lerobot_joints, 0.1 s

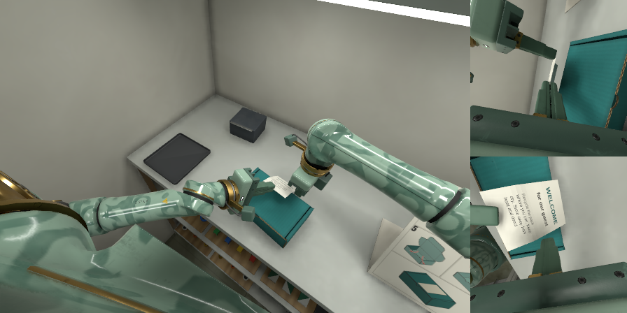R joints 69 4 -85 75 99 -103 26, 448 34 983, 0 4 -100, 97 -24 -1, 0. L joints 2 41 -40 124 11 -37 -40, 408 111 1000, 75 -52 -40, -41 10 -91, 0. Torso joints 455. Base. Camera 99 39 1488, 56 32 -76, 50 -87 0
{"right_j1.pos": 69.5, "right_j2.pos": 4.3, "right_j3.pos": -84.5, "right_j4.pos": 75.4, "right_j5.pos": 99.4, "right_j6.pos": -102.8, "right_j7.pos": 26.3, "right_grip.pos": 0, "left_j1.pos": 2.3, "left_j2.pos": 41.5, "left_j3.pos": -40.1, "left_j4.pos": 124.4, "left_j5.pos": 11.0, "left_j6.pos": -36.6, "left_j7.pos": -40.2, "left_grip.pos": 0, "t1.pos": 454.8, "forward.pos": 0.0, "left.pos": 0.0, "turn_left.pos": 0.0}

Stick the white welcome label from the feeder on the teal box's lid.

{"right_j1.pos": 69.5, "right_j2.pos": 4.3, "right_j3.pos": -84.5, "right_j4.pos": 75.2, "right_j5.pos": 99.4, "right_j6.pos": -102.8, "right_j7.pos": 26.3, "right_grip.pos": 0, "left_j1.pos": -1.8, "left_j2.pos": 40.9, "left_j3.pos": -39.9, "left_j4.pos": 123.9, "left_j5.pos": 5.3, "left_j6.pos": -30.3, "left_j7.pos": -41.8, "left_grip.pos": 0, "t1.pos": 454.8, "forward.pos": 0.0, "left.pos": -0.1, "turn_left.pos": 0.0}
